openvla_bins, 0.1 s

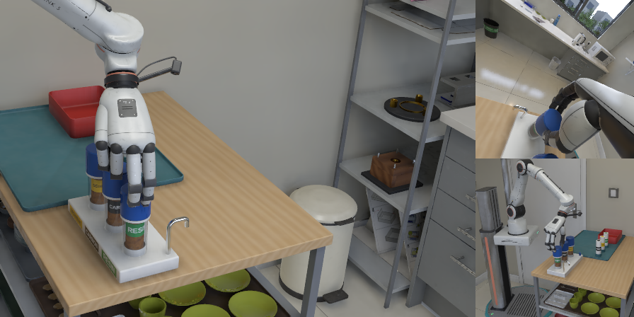R -197 58 1471, -8 88 47, 24 47 -85, 49, tips 21 31 177, 34 102 177, 9 102 177, -14 60 80, -31 60 72. Base. Camera 915, 8 -89 -46

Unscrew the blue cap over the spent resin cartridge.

128 128 128 130 94 110 65 128 128 128 128 128 128 128 128 128 128 128 128 128 128 128 128 128 128
